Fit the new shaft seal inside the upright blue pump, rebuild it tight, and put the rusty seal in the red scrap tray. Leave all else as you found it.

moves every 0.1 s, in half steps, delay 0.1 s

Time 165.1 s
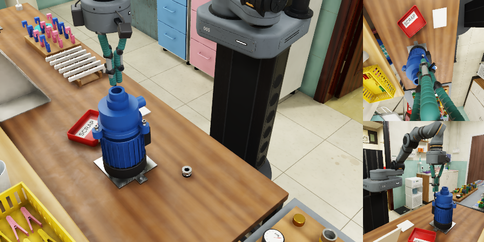C540 R461628440500600500547500588004e509559474

R500500500499618498500
R498498501499618498500
R498500501500616500500e498520497
R498502501500616500500
R501502502499616498500
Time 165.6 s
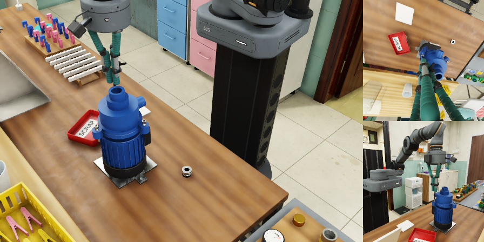C540 R461628440500600500600500496004e509565473

R501500502499618498500e496524498
R501502502499618498500
R501504502502610499500
R500508500502566499500
R499510498500514500500
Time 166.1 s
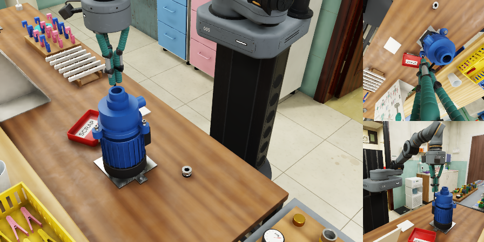C540 R461629440500600500547500412004e508570473

R500508500500454500500
R500508500500406500500
R499508498503386501500e503484501
R499508498503382501500e503484501
R499508498503380501500e502486499
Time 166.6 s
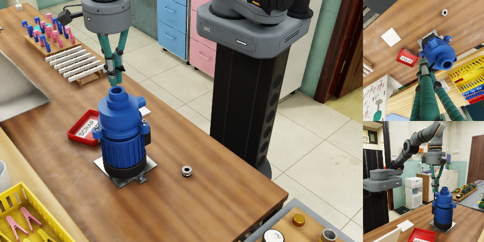C540 R461629440500600500591500458004e509566473

R499508498500380500500e502486503
R499508498500380500500e502484503
R499508498500380500500e502486503
R501508497501380502500
R501508497501380502500
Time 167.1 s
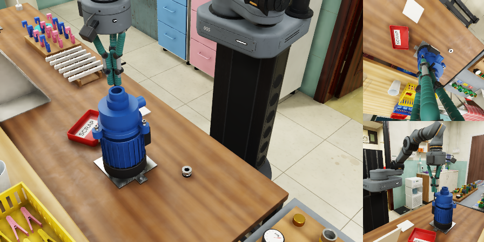C540 R461629440500600500578500563004e509561474

R501508497500380500500
R501508497502380499500
R501508497500380500500e498488501
R501508497500380500500e502492503
R501508497500382500500e498492501
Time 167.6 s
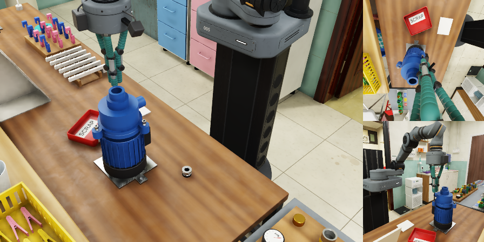C540 R461629440500600500477500597004e510557474

R502508496502380499500
R502508496502380499500
R502508499500380500500
R502508499500380500500
R502508499502382499500e498494501
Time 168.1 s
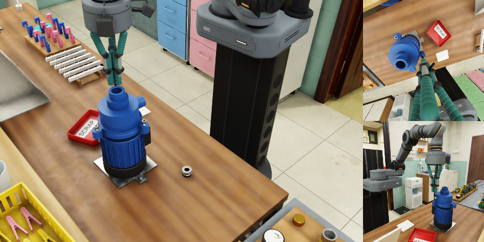C540 R461629440499600499402499522004e510552475

R502508499502380499500e498498501
R502506499502382499500
R502506499503382501500
R500508500503380501500
R500508500500380500500
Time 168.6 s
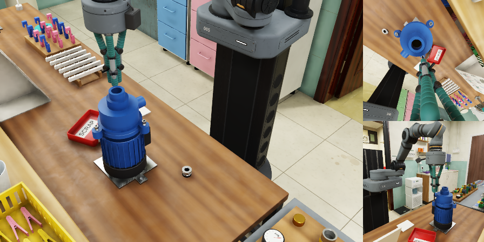C540 R461629440499600500437499422004e509549475

R500508500502388499500
R500508500502430499500
R500506500500476500500
R500506500500494500500
hold
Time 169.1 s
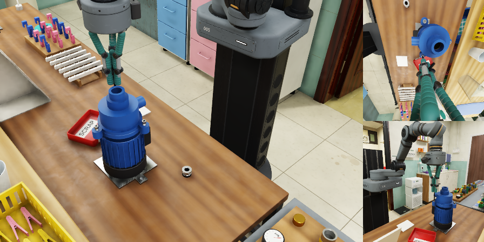C540 R461629440500600499497499400004e508548476

R500504500502500499500
R500488500500514500500e504504500
R501470502498534501500
R504456502498564501500
R503454505498592501500
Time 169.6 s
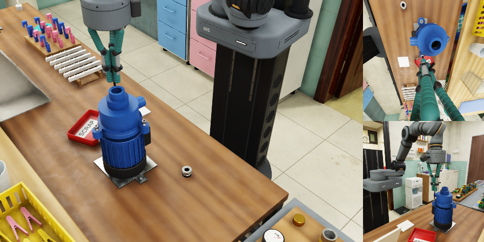C540 R461624441499600499477499403004e509547476

R501456506496604500500
R502456503496606500500
R504458502495606499500e509502504
R504462500493608500500e514504503
R510470497489606502500e526500508
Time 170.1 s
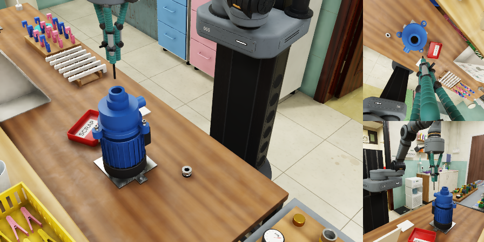C540 R462612442496600497406495466004e513546478

R515480491484606505500e538498510
R518486487482604506500
R519486484480604505500
R519486484476606503500
R519486484473604502500
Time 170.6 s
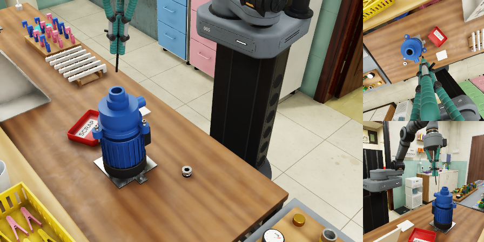C540 R466607438485598490422495562004e524545482

R519486484469602500500e548504518
R519488484466602497500
R516498484465602495500
R513508483462600495500
R512518481462592495500
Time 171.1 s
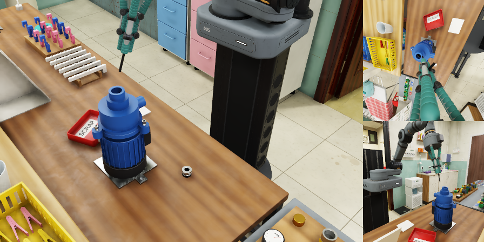C540 R471605434472594481508522597004e536546487

R510522482462582495500
R505518485469560495500e523496515
R504512491479538496500e514488508
R501506495489524497500e512488505
R502504496495514499500
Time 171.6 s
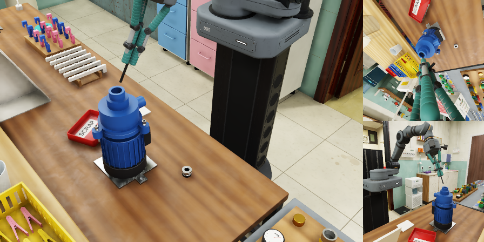C540 R473610430463589475560544567004e542545490

R502502499497506499500
hold
hold
hold
R495516496
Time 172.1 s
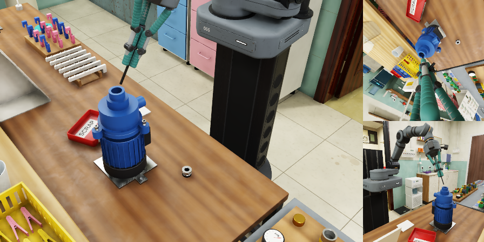C540 R473610430462589475563545563004e543545491

R490530494500502500500
R486534492
R486532492
R490524494
R492516495500500500528
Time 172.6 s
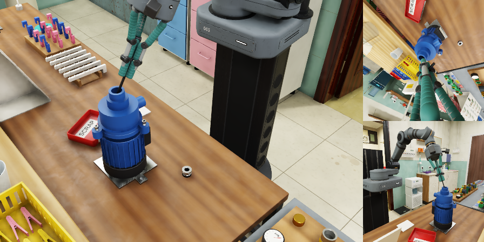C540 R470618428462589475564545563004e540548488

R496508498
hold
hold
hold
hold
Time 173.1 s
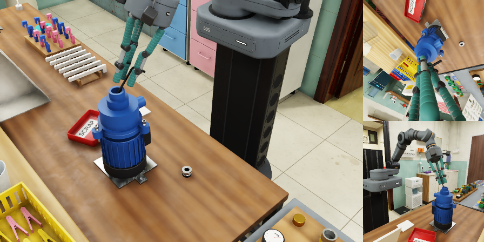C540 R469619428462589475564545563030e539548487

hold
hold
R512472509
R524444516498500497500
R525434527491504485500
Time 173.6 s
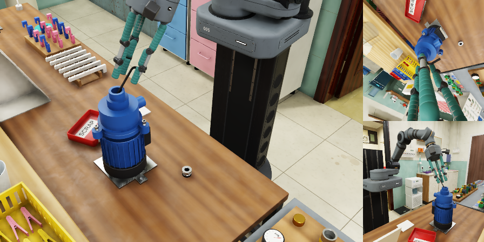C540 R472613429463589474564545563034e541545490

R520442534481508467500
R506468534470510446500
R495492526461510430500
R484512516456506426500
R480522510453502425500e359554514
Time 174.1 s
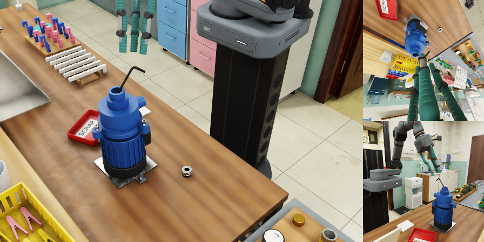C540 R474606437505587450586522546034e525544496

R476528507452498426500e350578517
R475532505450496427500e345586517
R474534504452496426500e347600516
R472534503453494428500
R473532505455494432500
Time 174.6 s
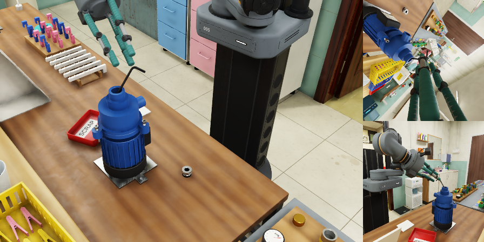C540 R467614438552536423585481549034e485569500

R474528504461494437500
R490520494472494456500
R504510484487498478500e466528490
R514502485496500493500e492500491
R509500492e504500495
